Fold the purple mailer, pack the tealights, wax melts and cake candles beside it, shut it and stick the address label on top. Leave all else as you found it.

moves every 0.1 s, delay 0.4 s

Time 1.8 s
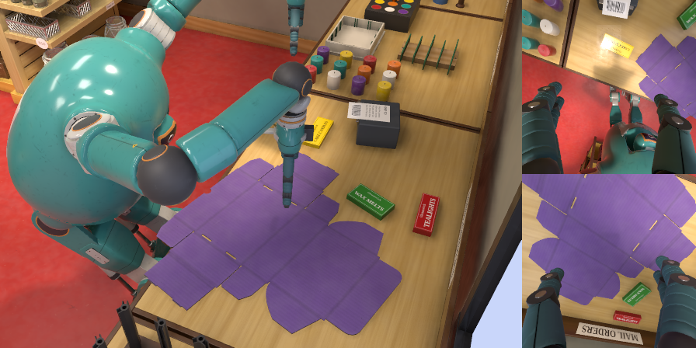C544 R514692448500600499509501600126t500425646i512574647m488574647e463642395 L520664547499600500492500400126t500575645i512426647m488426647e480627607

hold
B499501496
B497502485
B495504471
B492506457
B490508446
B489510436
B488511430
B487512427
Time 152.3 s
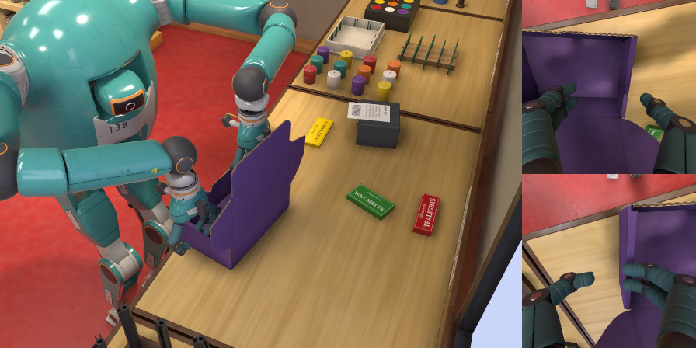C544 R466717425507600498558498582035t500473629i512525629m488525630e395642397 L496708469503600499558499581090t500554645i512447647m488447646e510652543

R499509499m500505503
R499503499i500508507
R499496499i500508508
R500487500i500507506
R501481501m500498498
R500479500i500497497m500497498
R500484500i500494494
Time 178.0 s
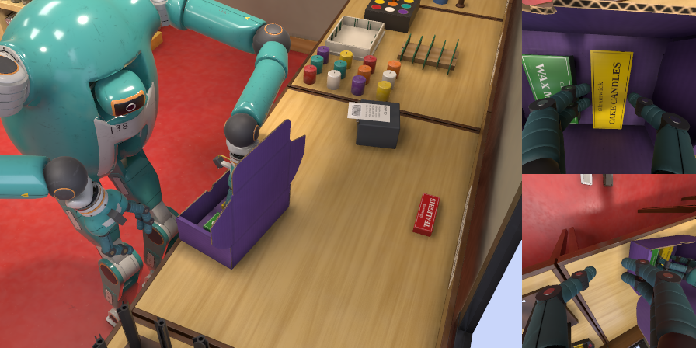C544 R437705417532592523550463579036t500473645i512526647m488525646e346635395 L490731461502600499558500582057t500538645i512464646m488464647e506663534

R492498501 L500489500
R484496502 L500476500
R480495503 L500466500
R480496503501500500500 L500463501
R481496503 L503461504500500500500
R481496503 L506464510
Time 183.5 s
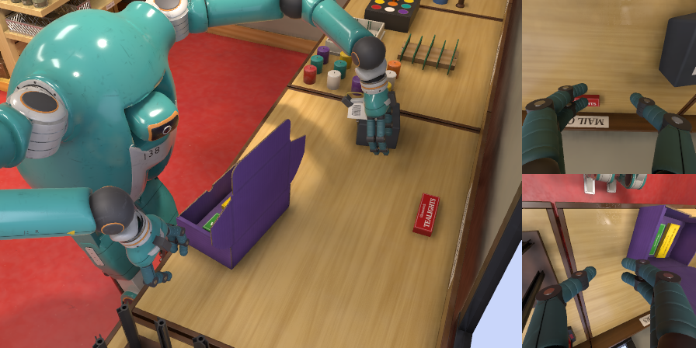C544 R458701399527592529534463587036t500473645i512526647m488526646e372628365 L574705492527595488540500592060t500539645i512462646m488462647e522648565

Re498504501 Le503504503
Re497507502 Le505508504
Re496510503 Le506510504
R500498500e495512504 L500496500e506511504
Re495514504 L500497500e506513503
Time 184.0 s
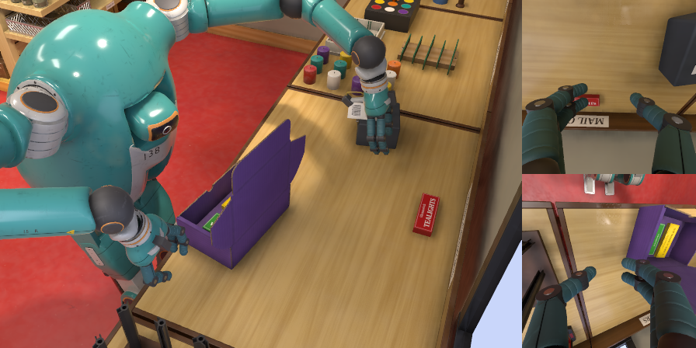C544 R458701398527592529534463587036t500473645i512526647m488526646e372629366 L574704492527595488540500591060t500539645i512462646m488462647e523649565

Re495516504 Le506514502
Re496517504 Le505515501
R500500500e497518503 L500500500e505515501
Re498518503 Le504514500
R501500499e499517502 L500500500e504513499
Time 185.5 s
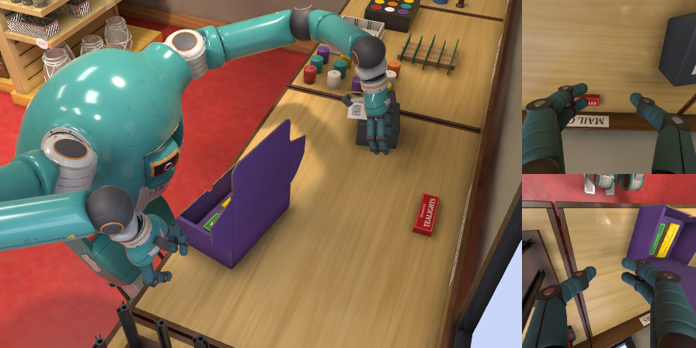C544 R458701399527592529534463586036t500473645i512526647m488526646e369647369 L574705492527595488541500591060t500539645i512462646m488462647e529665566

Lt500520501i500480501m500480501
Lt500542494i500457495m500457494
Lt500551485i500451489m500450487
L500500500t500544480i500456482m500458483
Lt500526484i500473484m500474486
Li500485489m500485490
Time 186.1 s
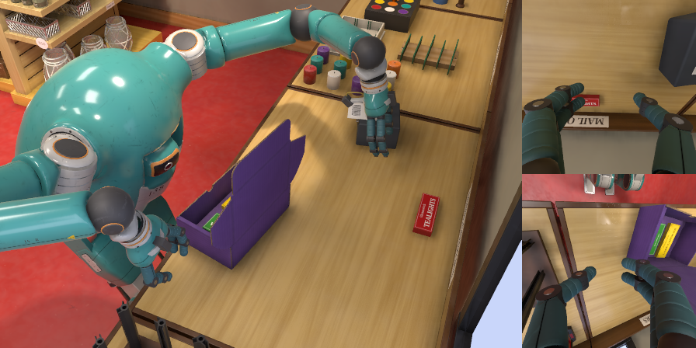C544 R458701399527592529534463586036t500473645i512526647m488526646e369647369 L574705492527595488540500591097t500558646i512444648m488444648e529665566

Lt500507494
Lt500504495i500497498
Lt500502497
L507502491t500492506i500510506m500510505
L519504475500499500500t500488510i500514509m500513508
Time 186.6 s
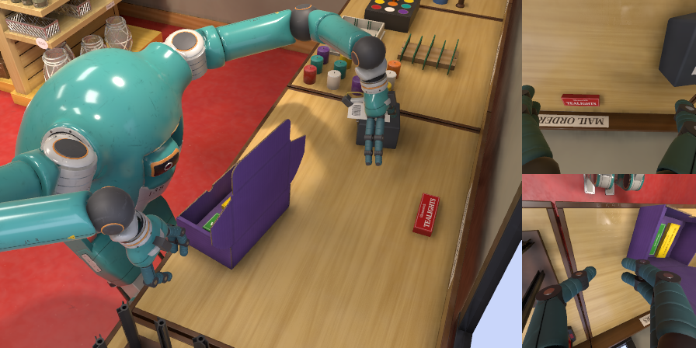C544 R458701399527592529534463586036t500473645i512526647m488526646e369647369 L574705492527595488540500591126t500600628i512399629m488399630e529665566

L528505463m500513509
L531505460t500490508i500511507m500512508
L530506461t500500501i500501500m500502501
L530505461500499500500t500495503i500504502m500506503
L528507465t500496503i500505503m500504502
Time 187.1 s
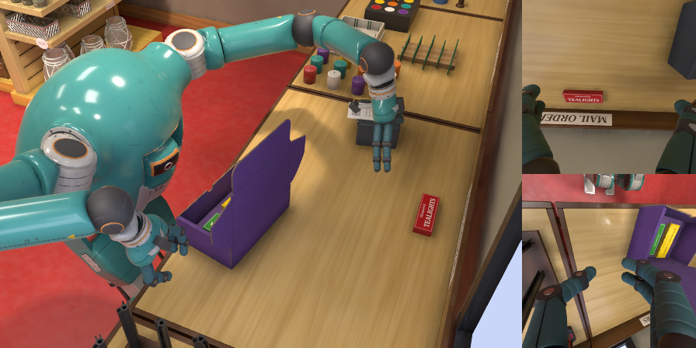C544 R458701399527592529534463587036t500473645i512526647m488526646e369647369 L581706482527596488540500592126t500592634i512409636m488409636e532667554

L522512471i500504503m500503503
L516519480t500497502m500502502
L508525491t500498501m500501500
L503524498t500489505i500508504m500508503
L501513500t500500501i500501500m500501501
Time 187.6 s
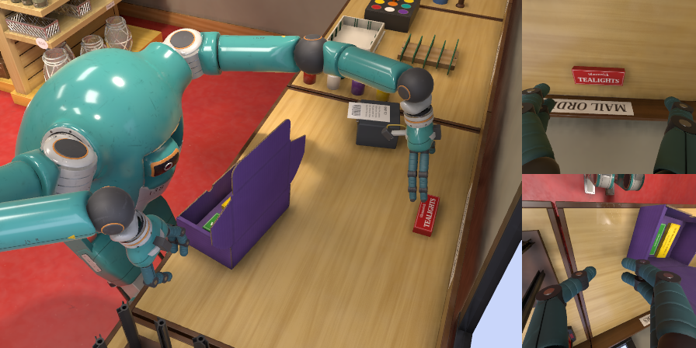C544 R458701399527592529534463587036t500473645i512526647m488526646e369647369 L596711463526596489539500592126t500585639i512416640m488417641e530668523

Lt500496502i500504502m500505503
Lt500504498i500498499m500497499
hold
L500505499t500499501i500501502m500501501
L499515495i500502502
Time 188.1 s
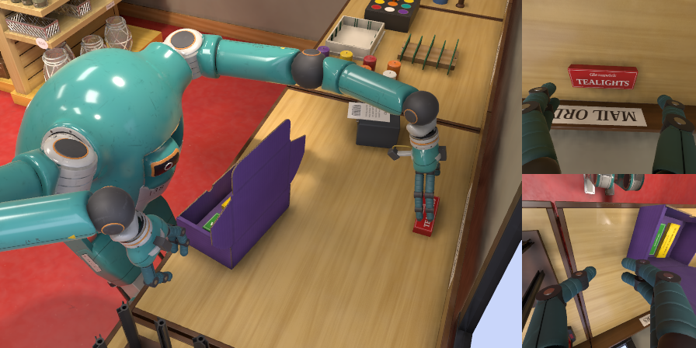C544 R458701399527592529534463586036t500473645i512526647m488526646e369647369 L598719460527596489539500592126t500581642i512419642m488420643e529672519

L499521493500499500500i500503503
L500521494t500496502i500502501m500502501
L500519496t500499500i500502501m500501500
L500517499t500501500i500501500m500499500
L500513500t500502499m500499500
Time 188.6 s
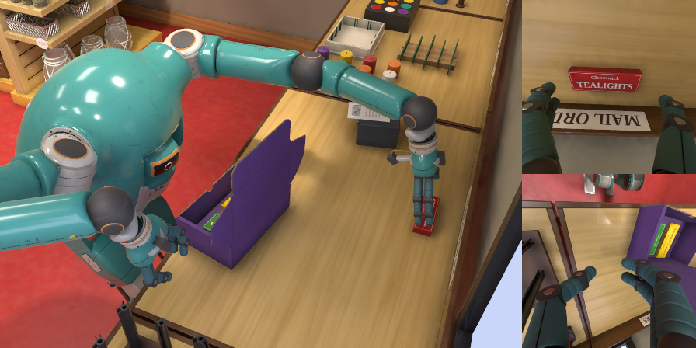C544 R458701399527592529534463586036t500473645i512526647m488526646e369647369 L597724459527596489538500592126t500579643i512420644m488422644e529675518

L499506500
hold
hold
hold
Lt500490502i500507502m500509502
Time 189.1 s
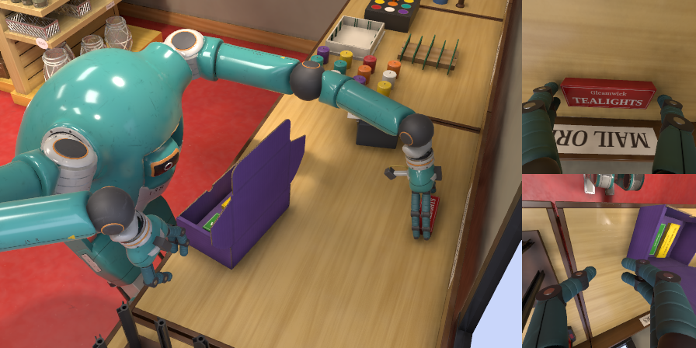C544 R458701399527592529534463586036t500473645i512526647m488526646e369647369 L597732458527596489538500593126t500579643i512422644m488421644e528679517

Lt500486502i500512502m500514502
Lt500488502m500511502
Lt500496501i500507501m500506501
Lt500502501i500501501m500501501
Lt500498502i500503501m500504501
Lt500493503i500505502m500506502
Lt500490503i500508502m500507502
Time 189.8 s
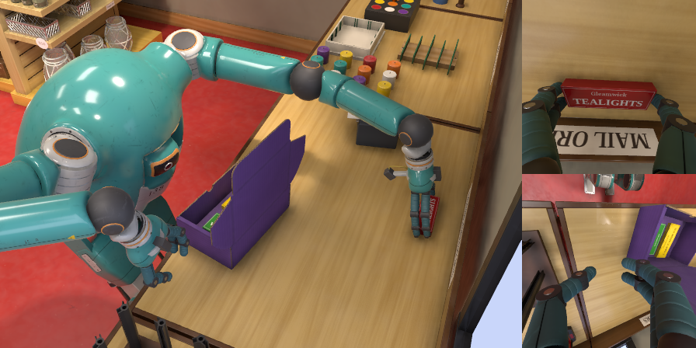C544 R458701399527592529534463586036t500473645i512526647m488526646e369647369 L597732458527596489538500593119t500568645i512432646m488432646e528679517

hold
Lt500491502
hold
Lm500507501
hold
L500497500
L500488500
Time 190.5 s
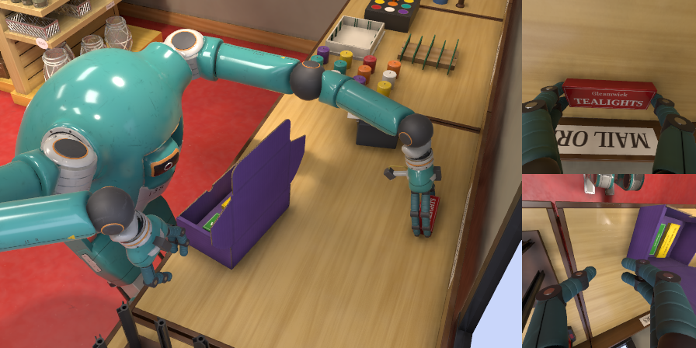C544 R458701399527592529534463586036t500473645i512526647m488526646e369647369 L597732458527596489538500593117t500568646i512434647m488434647e528679517

L499478501e501486505
L497472502e502483509
L494469505e503484513
L490465508500500500500e503484520
L486464511
L482470516
L477479523
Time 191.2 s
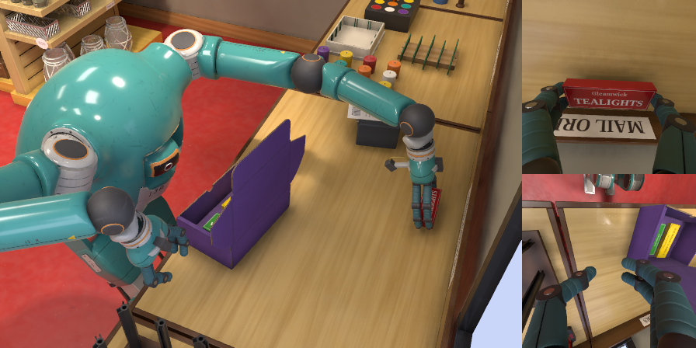C544 R458701399527592529534463586036t500473645i512526647m488526646e369648369 L596722458527596489538500592117t500568646i512434647m488434647e530672521

L473487530
L470494535500501500500
L468497538e496497554
L467500540500501501500
L466500540
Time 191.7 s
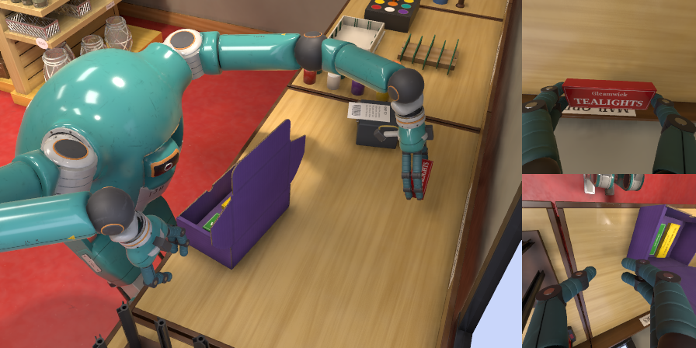C544 R458701399527592529534463586036t500473645i512526647m488526646e369647369 L586707468528595489538500592117t500568646i512434647m488434647e532667540

L467500539
L467500540500501501500
L467500540
L466500540
L473500532
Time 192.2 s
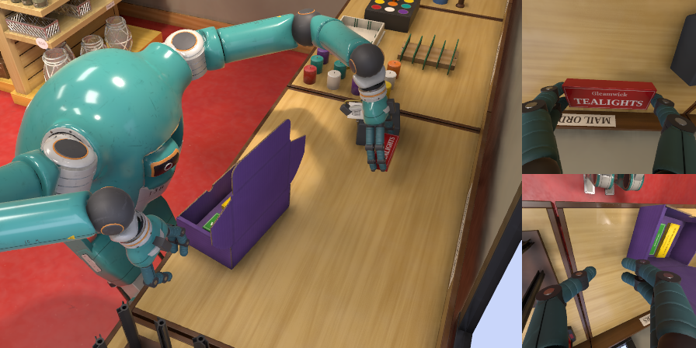C544 R458701399527592529534463586036t500473645i512526647m488526646e369647369 L569705489528595488539500592117t500568646i512434647m488434647e528665568

L487500515
hold
Lt500493502i500508502
hold
R500500500 L500501501e499496500
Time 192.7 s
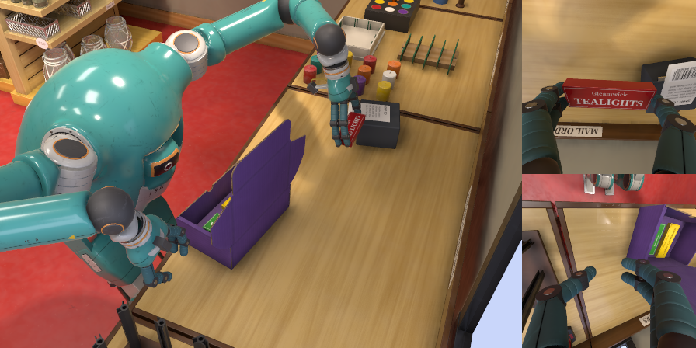C544 R458701399527592529534463586036t500473645i512526647m488526646e369647369 L553705509528595488540500592117t500568646i512434647m488434647e518662588

R500501500 Le498493501
Re501493499 Le499494501
Re501490499 L500501499e499493500
R500501500e502487498 Le498489500
Re503485498 L500502500500501501500e498487501
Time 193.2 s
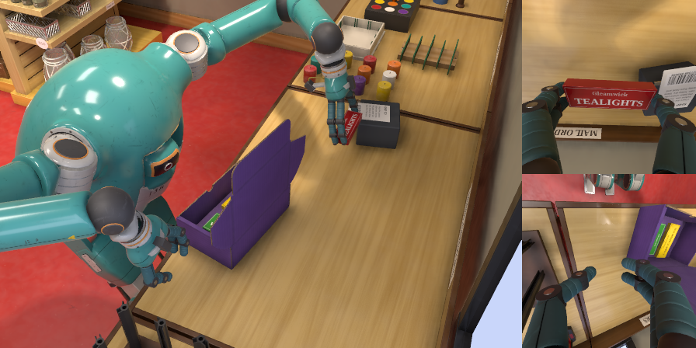C544 R458701399527592529534463586036t500473645i512526647m488526646e369647369 L553705509527595488540500592117t500569646i512435647m488434647e518661588

Re503482497 Le497485501
R499502500e504482497 Le497485500
Re504482496 Le496484500
Re505484496 Le496485499
R500499500e504485497 Le496485499
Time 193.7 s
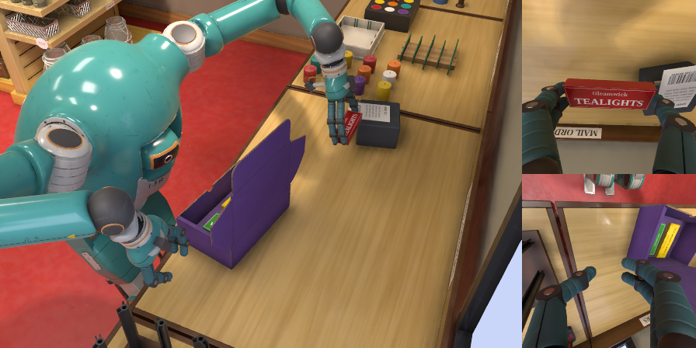C544 R458701398527592529534463587036t500473645i512526647m488526646e370639368 L553706509527596488541500591117t500569646i512435647m488434647e517655588

Re504487497 L499501501e496487498
Re503489498 Le496489499
R500499501e503492498 L500498500e496491498
Re502495499 L500499500e498494499
R500498500 L500498499500500499500e499496498
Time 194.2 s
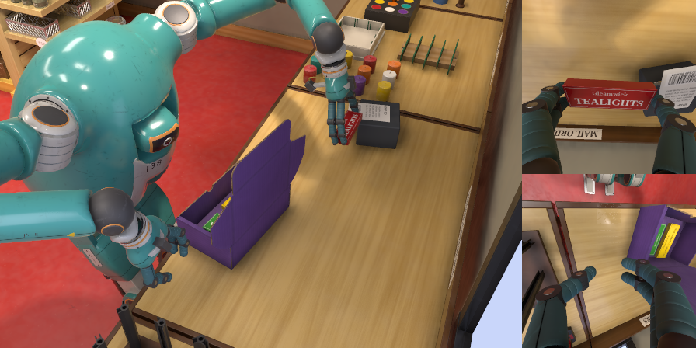C544 R458701398527592529534463587036t500473645i512526647m488526646e371630366 L553706509527596488541500591117t500569646i512435647m488434647e515646587

L500500500
R500499500
hold
hold
hold
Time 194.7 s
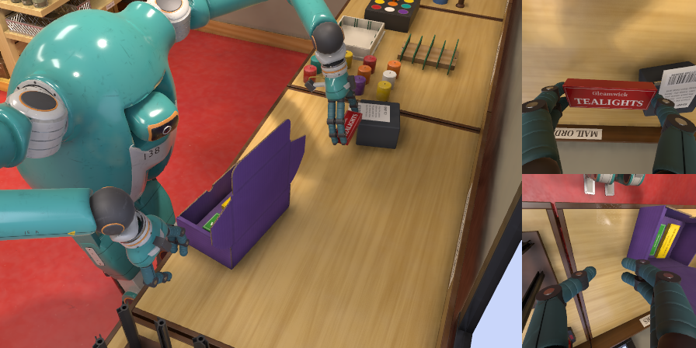C544 R458701399527592529534463587036t500473645i512526647m488526646e372628365 L553705509527596488541500591117t500569646i512435647m488434647e513643587

B496501498
B486504491
B472508482
B459512474
B450515469
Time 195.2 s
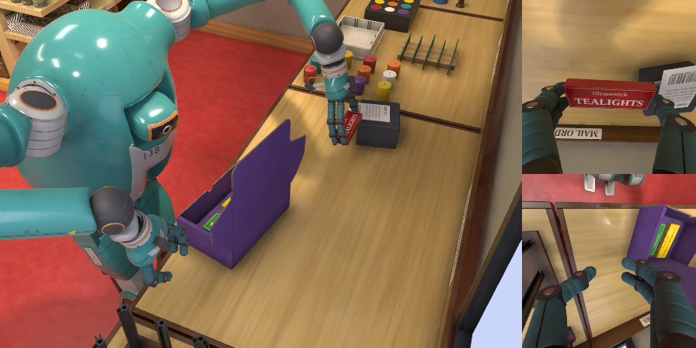C544 R458701399527592529534463586036t500473645i512526647m488526646e372628366 L553706509527595488541500591117t500569646i512435647m488434647e513644587

B446516466
B446517465
B450515468
B459512474
B471509481
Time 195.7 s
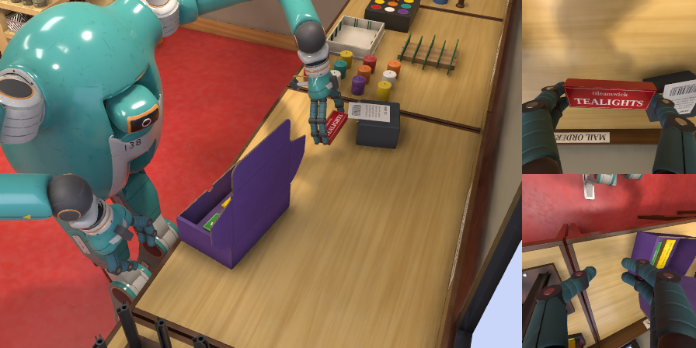C544 R434701408530592526541463583036t500473645i512526647m488526646e342628385 L538705510526595486548500588117t500569646i512435647m488434647e504643592

B486505490
hold
hold
hold
hold
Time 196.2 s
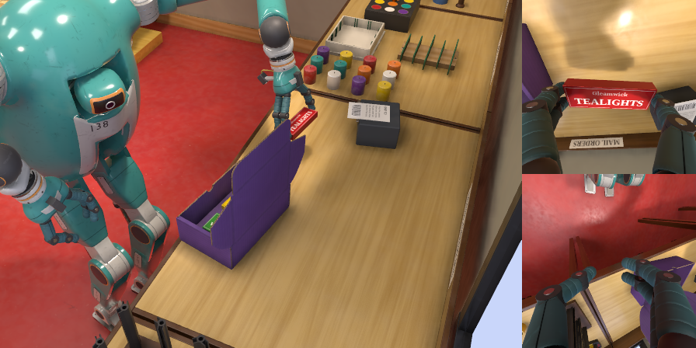C544 R407701423532592523549463579036t500473645i512526647m488526646e316628406 L521705513525595483557500582117t500569646i512435647m488434647e497643597

hold
hold
hold
L489500481
L476500462
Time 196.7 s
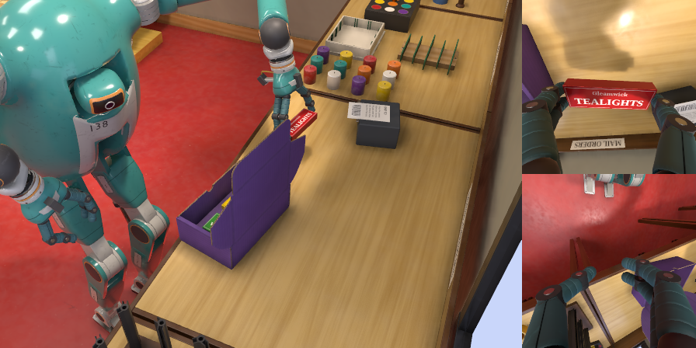C544 R408701422532592523549463579036t500473645i512526647m488526646e317628405 L522705512525595483557500582117t500569646i512435647m488434647e497643596

L472500454
L472500455
L473500456
L472500456e502503453
L473500456e499501453
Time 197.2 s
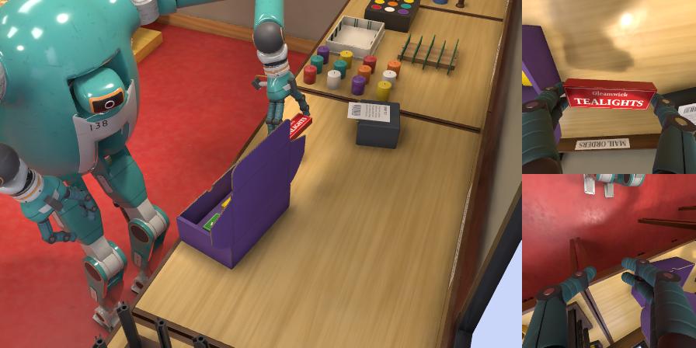C544 R408701422532592523549463579036t500473645i512526647m488526646e317628405 L515705502524595483557500582117t500569646i512435647m488435647e500646584

L473499455499501500500e496502453
L472501456m500508502e494504453
L472500456e490503452
L473500456e487502452
L475499459
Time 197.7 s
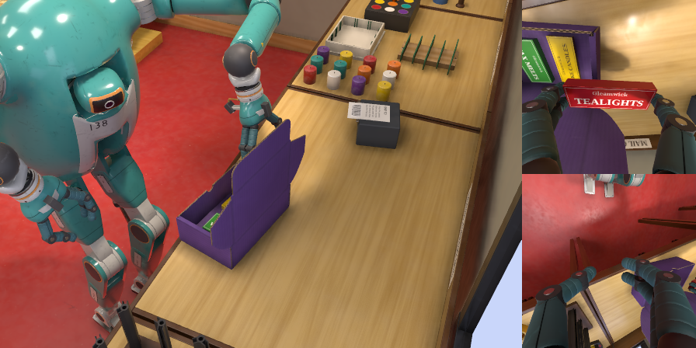C544 R408701422532592523549463579036t500473645i512526647m488526646e317628405 L499706478524596484557500582117t500569646i512435647m488435647e500649559

L484501475
L495499491
hold
L500500501
L500502500
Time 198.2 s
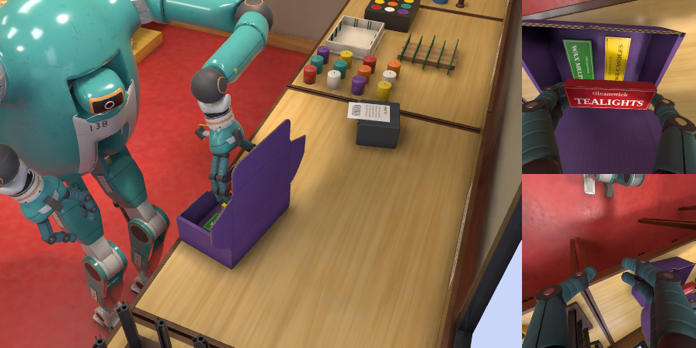C544 R408701422532592523549463579036t500473645i512526647m488526646e317628405 L484706456524596483558500582117t500569646i512435647m488435647e494650536

L500511499
L500522499
L501527499
L501525499
L500522499
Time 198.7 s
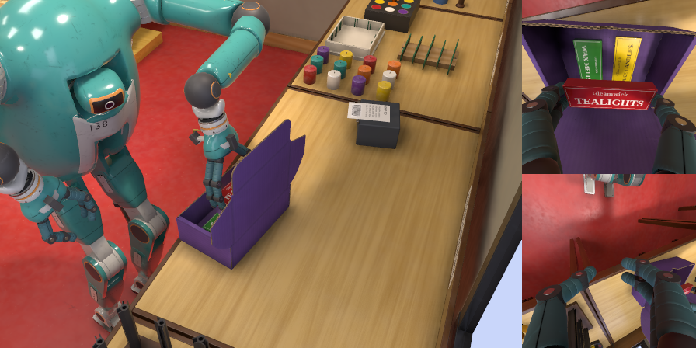C544 R408701422532592523549463579036t500473645i512526647m488526646e317628405 L484707455524595483558500582117t500569646i512435648m488435647e494651536

L500519499
L500516499
L500513500
L500512501
L500511500
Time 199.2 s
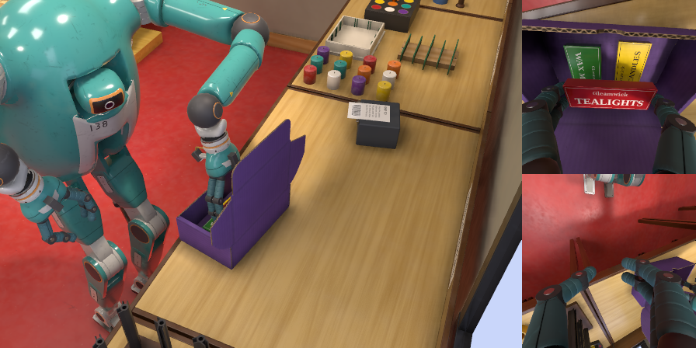C544 R408701422532592523549463579036t500473645i512526647m488526646e317628405 L484720454524596483557500582117t500569646i512435648m488435647e493658535

hold
hold
L500500500
hold
Lt500493502
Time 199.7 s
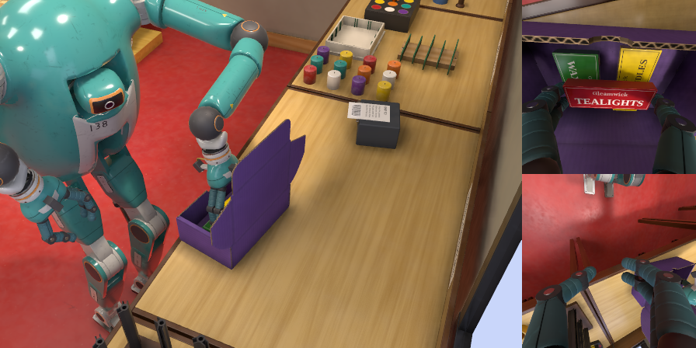C544 R408701422532592523549463579036t500473645i512526647m488526646e317628405 L484727454524595483557500582117t500569646i512435648m488435647e492662535

Lt500495501i500505501m500505501
Lt500499501i500499501m500500501
Lt500502500i500497500m500498501
Li500492499m500493500
Li500493499m500493499
Lt500504499
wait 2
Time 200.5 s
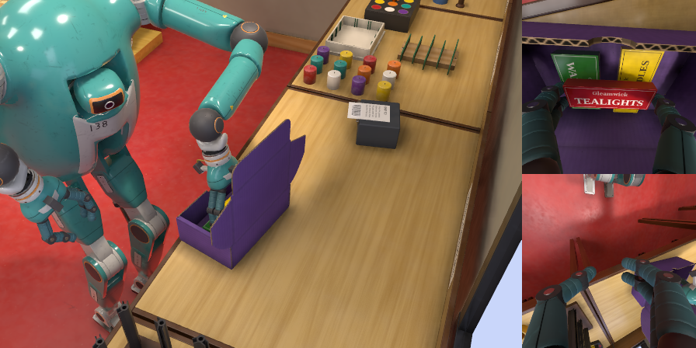C544 R408701422532592523549463579036t500473645i512526647m488526646e317628405 L484727454524595483557500582121t500571646i512432648m488433648e492662535

R521490497498491498500 L500485500t500495500i500504500m500504500
R543479494495481496500 L500470500t500487500i500512500m500512500e502480501
R552475493494477496500 L502464501500501500500t500487500m500512500
R551476493495478496500 L503466505501502501500t500490500i500511500m500511500
R550477493495478496500 L505467511501505501500t500493500i500511500m500511500
